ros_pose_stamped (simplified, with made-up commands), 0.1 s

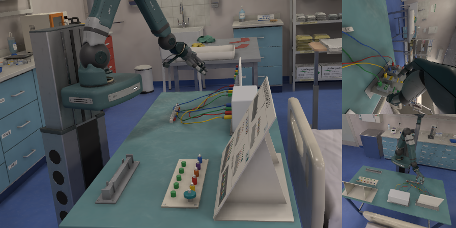R 296 451 187, 67 21 -71, -30 95 1, 36, tips 15 12 125, 16 82 125, 6 44 74. Base. Camera 1103 -1205 554, -50 82 -29, 87 50 -8
pose: {position: {x: 0.2963, y: 0.4509, z: 0.1874}, orientation: {x: -0.140, y: 0.915, z: 0.060, w: 0.375}}
gripper: {position: 0.0360}
thumb: {thumb_x: 0.0152, thumb_y: 0.0118, thumb_z: 0.1248}
index: {index_x: 0.0157, index_y: 0.0820, index_z: 0.1254}
middle: {middle_x: 0.0064, middle_y: 0.0436, middle_z: 0.0739}
base: {forward: 0.0000, left: 0.0000, turn_left: 0.000}

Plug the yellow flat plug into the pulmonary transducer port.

pose: {position: {x: 0.2945, y: 0.4397, z: 0.1954}, orientation: {x: -0.139, y: 0.915, z: 0.057, w: 0.373}}
gripper: {position: 0.0361}
thumb: {thumb_x: 0.0154, thumb_y: 0.0112, thumb_z: 0.1248}
index: {index_x: 0.0157, index_y: 0.0819, index_z: 0.1255}
middle: {middle_x: 0.0064, middle_y: 0.0437, middle_z: 0.0740}
base: {forward: 0.0001, left: 0.0000, turn_left: 0.000}
